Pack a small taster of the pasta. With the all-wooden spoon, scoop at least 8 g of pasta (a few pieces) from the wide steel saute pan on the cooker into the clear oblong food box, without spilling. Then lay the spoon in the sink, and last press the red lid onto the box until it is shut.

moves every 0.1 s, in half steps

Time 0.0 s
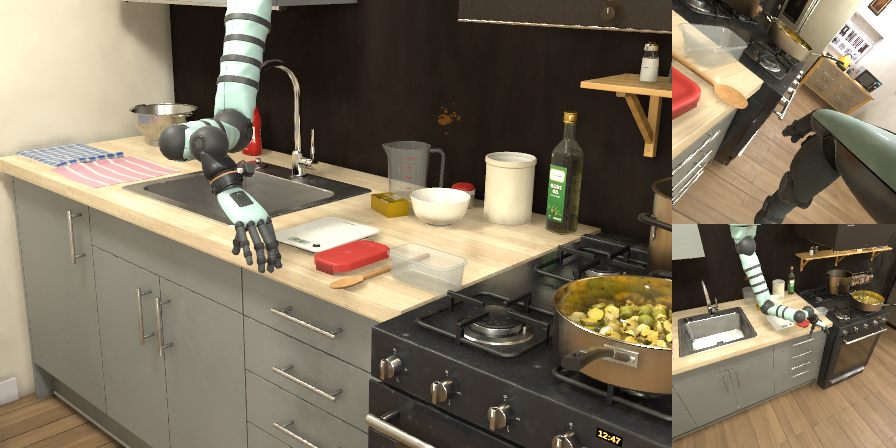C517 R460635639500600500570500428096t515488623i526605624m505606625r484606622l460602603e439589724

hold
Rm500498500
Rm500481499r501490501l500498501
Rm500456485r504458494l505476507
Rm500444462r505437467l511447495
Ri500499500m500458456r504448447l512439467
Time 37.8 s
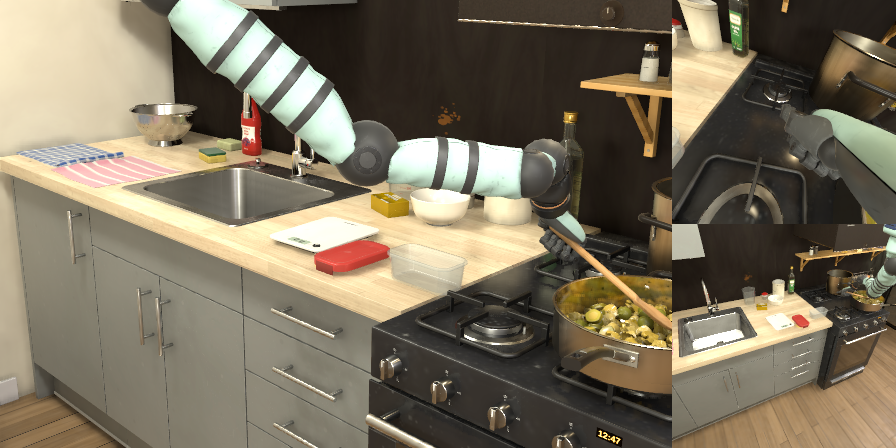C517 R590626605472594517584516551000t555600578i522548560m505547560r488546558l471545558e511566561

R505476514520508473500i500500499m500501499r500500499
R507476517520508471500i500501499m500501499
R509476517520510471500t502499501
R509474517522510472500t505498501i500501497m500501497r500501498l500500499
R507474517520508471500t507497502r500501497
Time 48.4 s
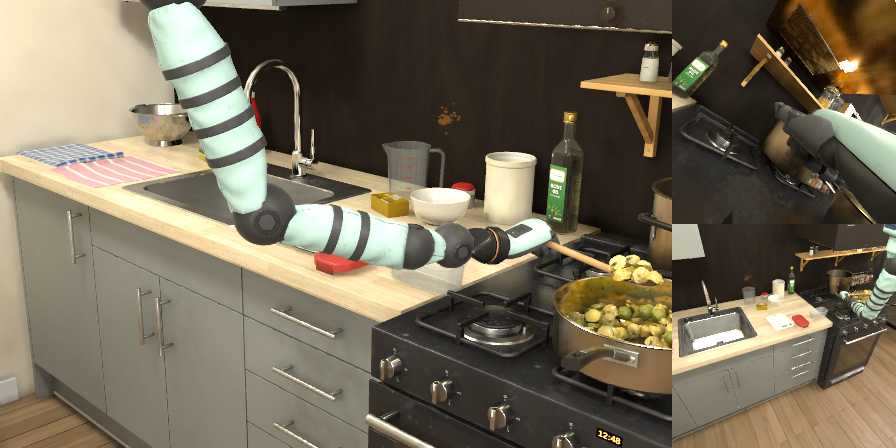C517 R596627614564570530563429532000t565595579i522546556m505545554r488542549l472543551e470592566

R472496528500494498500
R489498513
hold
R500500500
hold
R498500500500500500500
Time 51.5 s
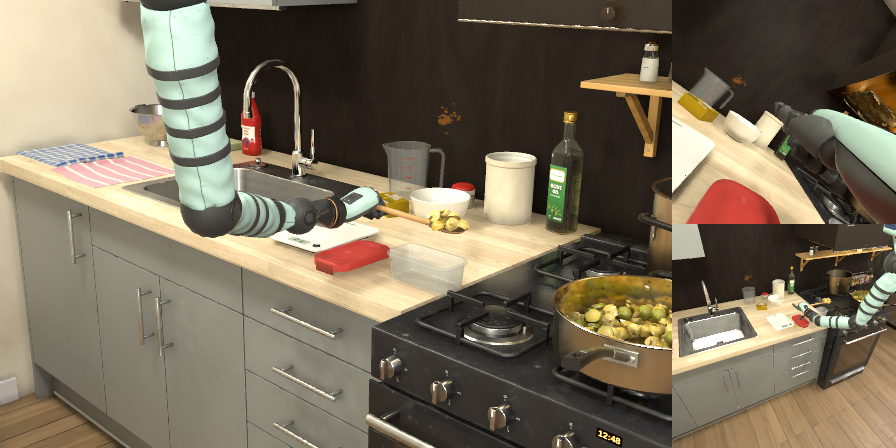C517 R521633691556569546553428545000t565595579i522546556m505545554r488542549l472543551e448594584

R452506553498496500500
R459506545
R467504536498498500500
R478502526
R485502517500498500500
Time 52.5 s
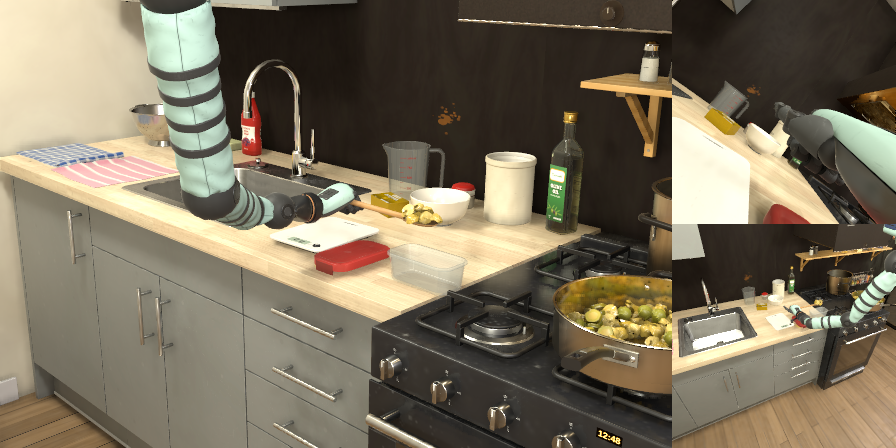C517 R510634704555569547551428546000t565595579i522546556m505545554r488542549l472543551e446590595

R504510500506500506500
R508512501509500511500
R510512499511500513500
R510498497513500515500
R511482493515500515500
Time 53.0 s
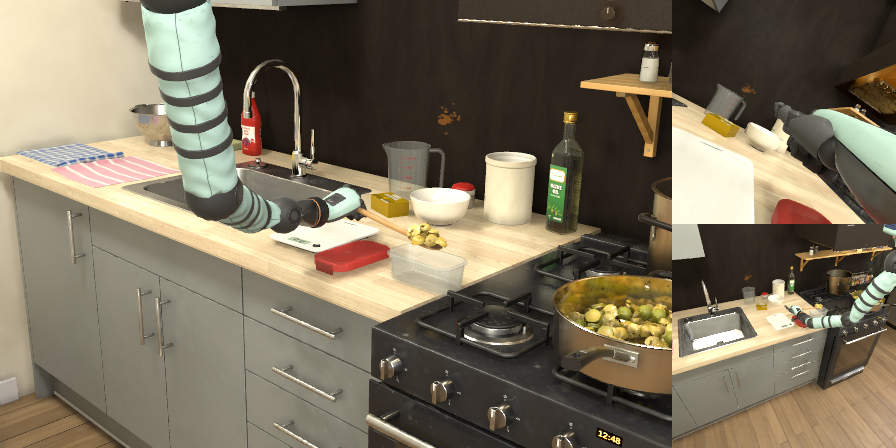C517 R512635704546569555560430538000t565595579i522546556m505545554r488542549l472543551e448590594

R513464491517500517500
R513452489519500517500
R511448489519500517500
R511446489519500517500
R511446489519500517500
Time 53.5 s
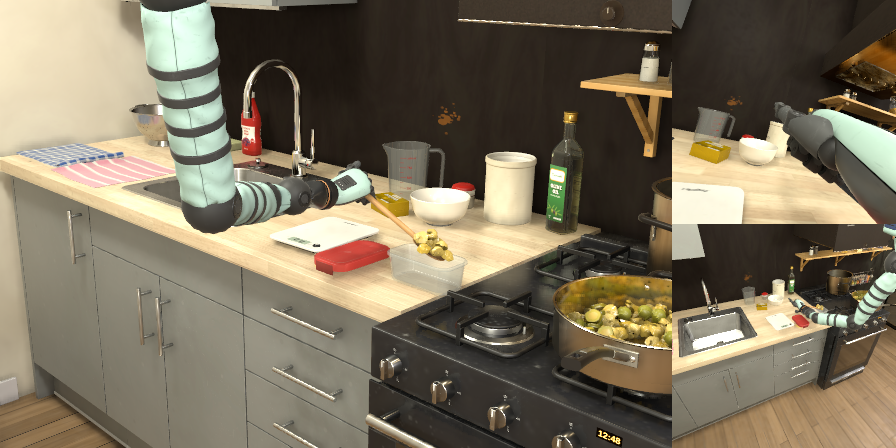C517 R514622702535565568572435525000t565595579i522546556m505545554r488542549l472543551e448593585

R511448487519500519500
R511448489519500519500
R513448489519500517500
R513448489519500517500
R511450487517500517500
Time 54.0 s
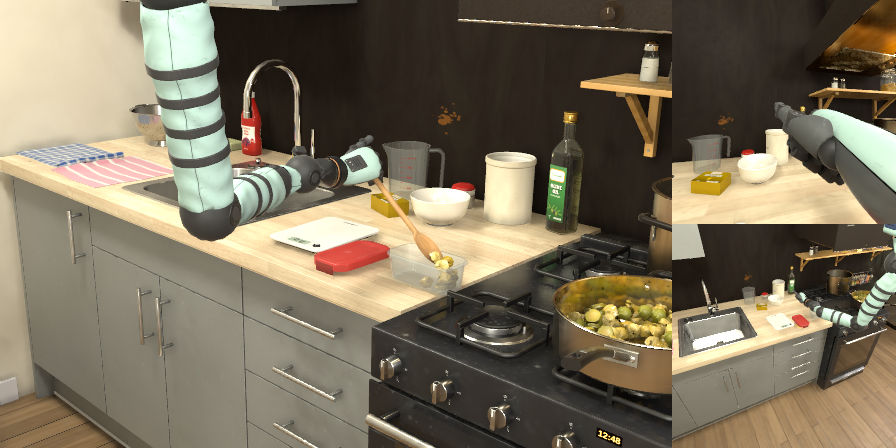C517 R517607699524557579583446514000t565595579i522546556m505545554r488542549l472543551e448594580

R509454489517500515500
R509460493515500513500
R506470494511500511500
R504480496506500506500
R502492498502500502500
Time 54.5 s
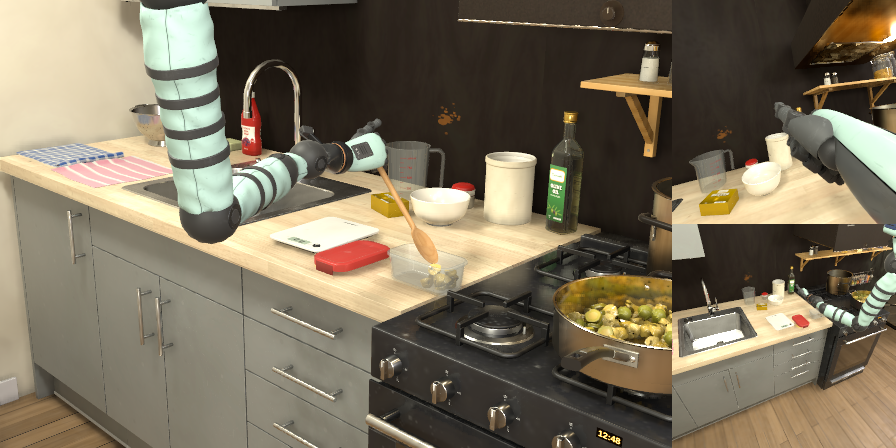C517 R519598697518550584588453509000t565595579i522546556m505545554r488542549l472543551e449595578

hold
R500500500500500500500
Rr500501498
Rm500501498
hold
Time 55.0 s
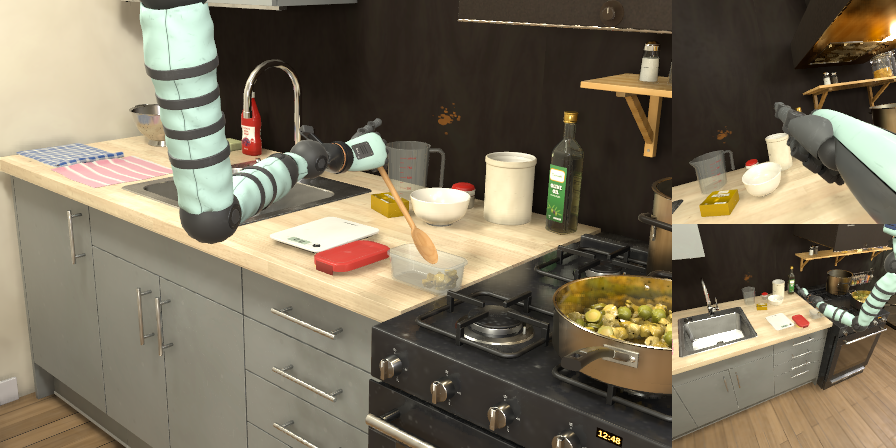C517 R519598697518550585588453509000t565595579i522546556m505545554r488542549l472543551e449595578

hold
hold
R500496500
R500478500
R498460498
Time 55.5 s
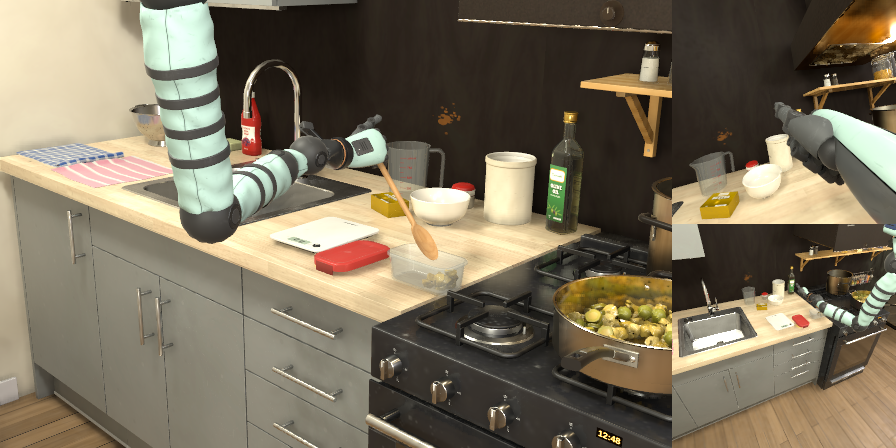C517 R519595697518550585588453509000t565595579i522546556m505545553r488542549l472543551e449595578

R491448485494498504500i500501500m500501500r500501501l500500501
R482452471485496507500
R471490452475496510500
R462534441469494512500m500501500r500501500
R459554435467494512500r500501501l500500501
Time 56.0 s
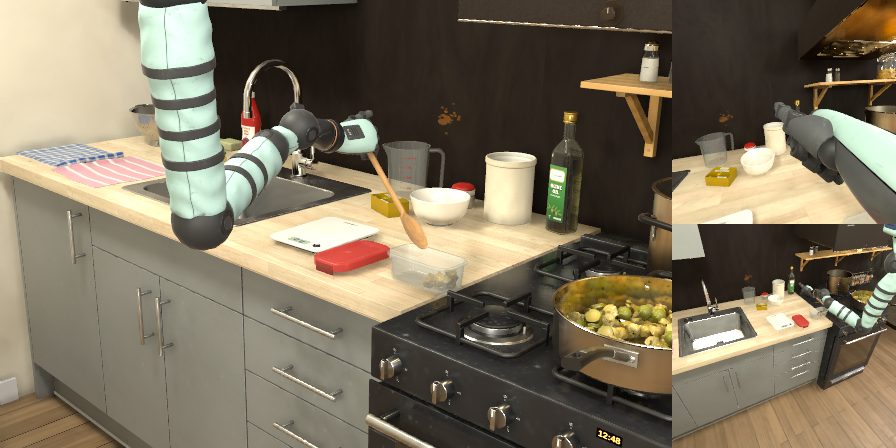C517 R511594685510567574591464521000t565595579i522546557m505545555r488542551l472543552e446596572

R461554435467494512500
R461554435467494514500
R461556435467494514500
R459558435467494514500i500502498m500502497r500501497l500501498
R461558435467494514500r500502494l500501497
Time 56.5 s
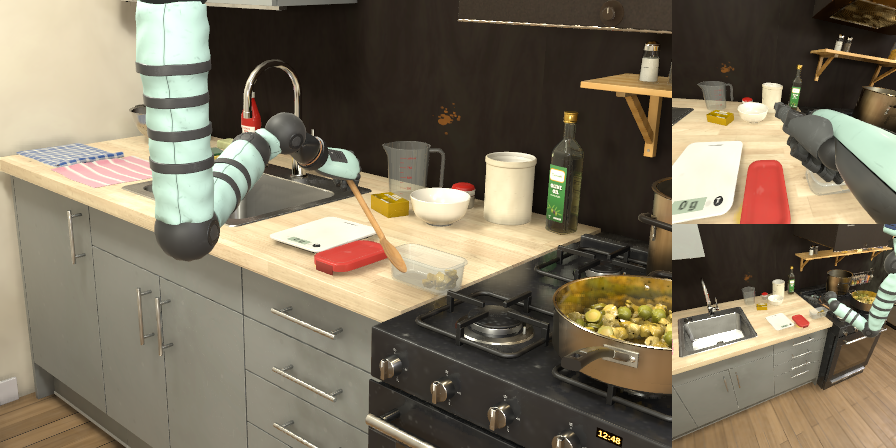C517 R499610666497586550593484534000t565595579i522547556m505545554r488542551l472543552e442597562

R461556437467494514500l500501497
R464554441467494512500
R471544456473494510500
R482530471481496507500
R493516483490498503500
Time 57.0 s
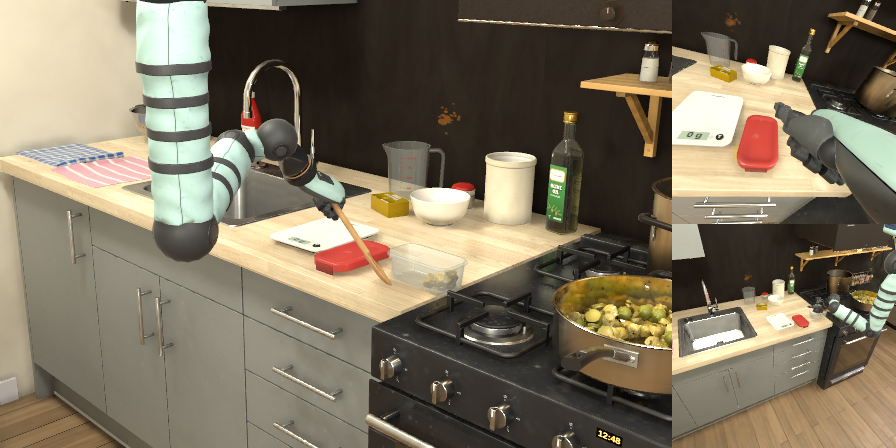C517 R491621652487595530592500540000t565595579i522546556m505545554r488542548l472543550e441597561

R498508496
R502504500
Rr500502498
hold
B500503501
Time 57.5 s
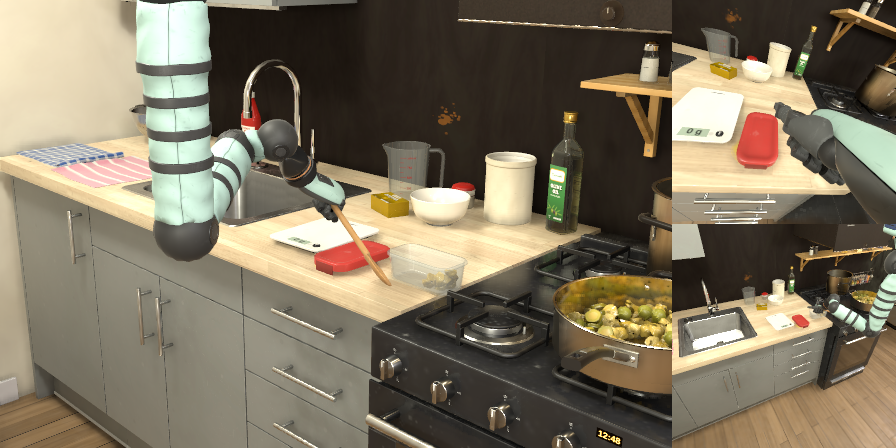C517 R491622652486595529592501540000t565595579i522546556m505545554r488541547l472543550e442597561

B501509502
B502516504
B502521506
Rm500501498 B502527508
B503533509
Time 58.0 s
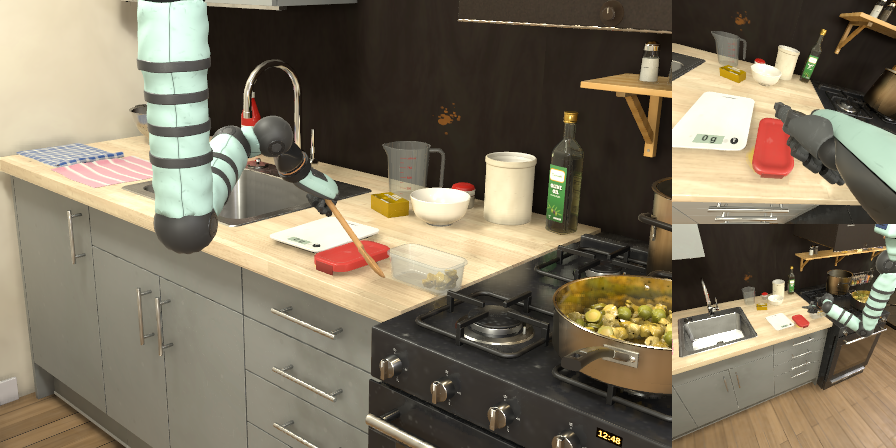C517 R487622664486595529591501542000t565595579i522546556m505545554r488541547l472543550e440597570

B504538510
B504543512
B504548514
B504553515
B505557515
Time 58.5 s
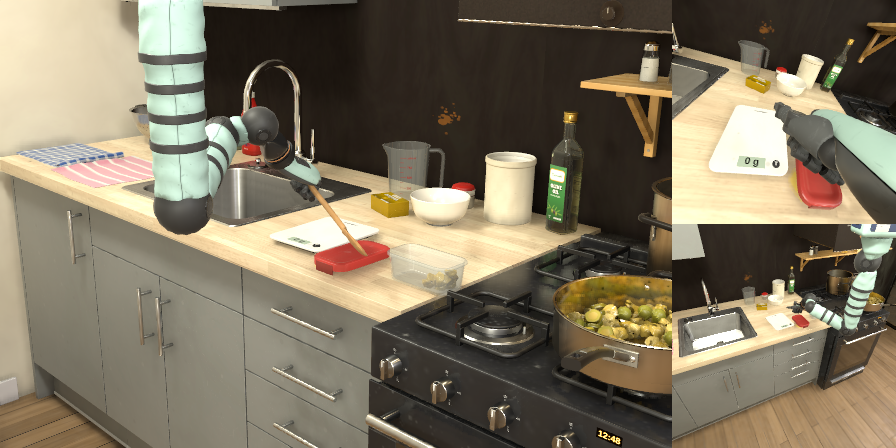C517 R476622692484595528589501546000t565595579i522546556m505545554r488541547l472543550e435597595

B505560516
B505563518
B505566519
B506568519
R500500500 B506570519
